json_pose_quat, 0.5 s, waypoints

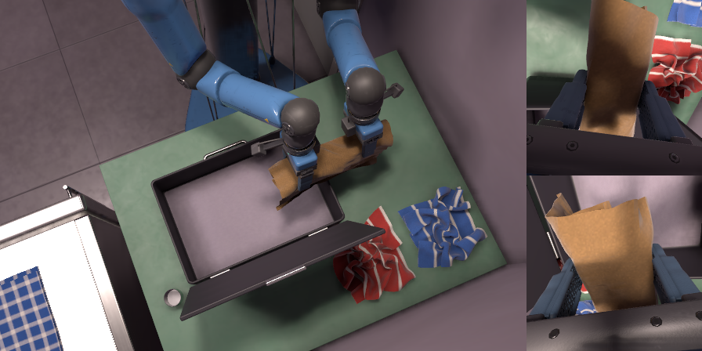R 454 -36 222, 24 -6 -97, -97 -3 -24, 72. L 443 135 221, 24 6 -97, 97 2 25, 55. Base. Camera 674 -210 1339, -21 8 -97, 37 93 0
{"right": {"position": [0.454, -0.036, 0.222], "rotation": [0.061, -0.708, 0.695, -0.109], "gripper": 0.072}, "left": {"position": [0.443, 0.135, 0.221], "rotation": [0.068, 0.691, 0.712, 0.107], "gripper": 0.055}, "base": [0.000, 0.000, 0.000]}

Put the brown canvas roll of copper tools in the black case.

{"right": {"position": [0.456, -0.112, 0.222], "rotation": [0.033, -0.707, 0.701, -0.087], "gripper": 0.066}, "left": {"position": [0.445, 0.059, 0.221], "rotation": [0.041, 0.698, 0.711, 0.076], "gripper": 0.049}}
